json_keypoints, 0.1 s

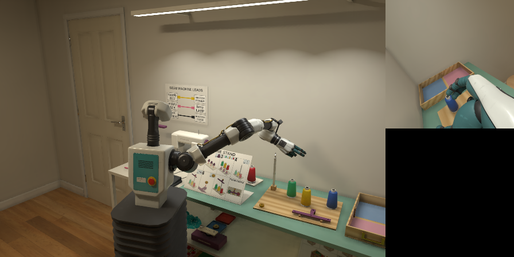R 433 -757 309, 43 -72 -55, -87 -50 -3, 59, tips 15 10 124, 24 83 125, 7 84 125, -10 40 66, -21 39 60. Base. Camera -1363 -648 912, 92 28 -26, 29 -96 -2
{"arm": {"points": [381.0, -670.8, 375.0, 466.7, -737.2, 310.4, 398.7, -776.6, 308.4], "thumb": [15.5, 9.8, 124.4], "index": [23.5, 83.3, 125.1], "middle": [6.7, 83.5, 125.1], "ring": [-9.6, 40.1, 65.7], "little": [-21.4, 38.7, 59.5]}, "base": [0.0, 0.0, 0.000]}

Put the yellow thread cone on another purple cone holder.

{"arm": {"points": [381.1, -667.9, 376.4, 466.8, -734.4, 311.8, 398.4, -774.0, 310.0], "thumb": [15.6, 9.1, 124.4], "index": [23.6, 84.1, 125.2], "ring": [-9.6, 40.1, 65.8], "little": [-20.9, 38.8, 58.9]}, "base": [-8.8, -14.6, -0.041]}
